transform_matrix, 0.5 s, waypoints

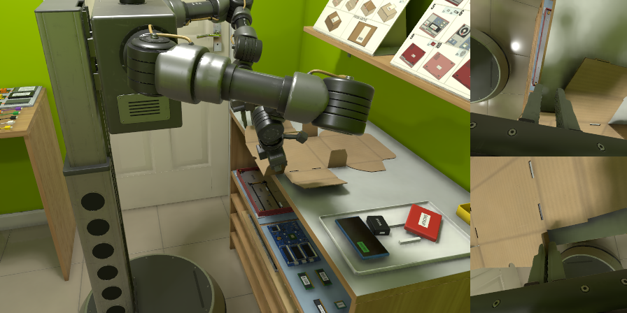R 417 -121 41, 33 36 -87, -4 -92 -39, 2. L 430 192 42, 18 6 -98, 98 -3 18, 20. Base. Camera 15 -1040 633, 25 84 -49, 96 -27 1
right matrix: 0.943 -0.037 0.330 0.417 -0.161 -0.921 0.355 -0.121 0.291 -0.388 -0.875 0.041; gripper: 0.002
left matrix: 0.021 0.983 0.180 0.430 0.997 -0.033 0.065 0.192 0.070 0.178 -0.982 0.042; gripper: 0.020
base: 0.000 0.000 0.000

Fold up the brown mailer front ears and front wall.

right gripper: 0.000
left matrix: 0.079 0.988 0.134 0.430 0.962 -0.040 -0.269 0.131 -0.260 0.150 -0.954 0.060
base: 0.001 0.000 0.000
